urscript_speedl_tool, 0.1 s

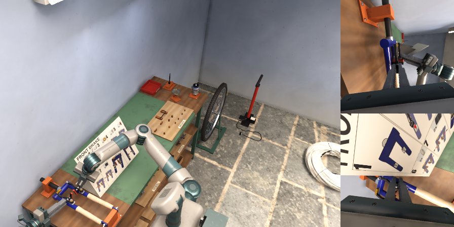R -428 1451 1012, -38 92 10, 88 40 -27, 10. L -492 1454 890, 51 20 84, 3 -98 21, 10. Base. Camera 1568, 4 66 75, 100 -6 0

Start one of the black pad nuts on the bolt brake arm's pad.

speedl(in_tool([0.000, 0.000, 0.000, 0.00, 0.00, 0.00]), a=5) # right
rq_move(255) # right
speedl(in_tool([0.000, 0.002, 0.014, 0.02, 0.00, -0.04]), a=5) # left
rq_move(254) # left
set_base([0.000, 0.000, 0.00])
